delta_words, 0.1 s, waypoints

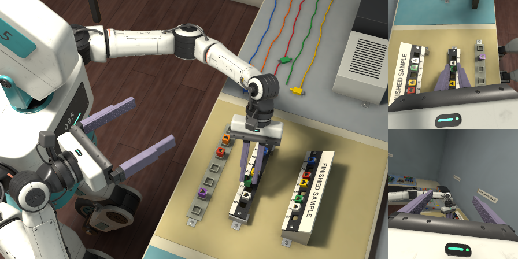R -109 856 594, 79 7 61, 61 -14 -78, 128. L 119 1235 677, -11 87 -49, -98 0 21, 22. Camera 1329, -2 83 56, 100 2 0

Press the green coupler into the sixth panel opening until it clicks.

R right 0 tipaway 0 L right 5 down 15 near 2 cw 9 close 22
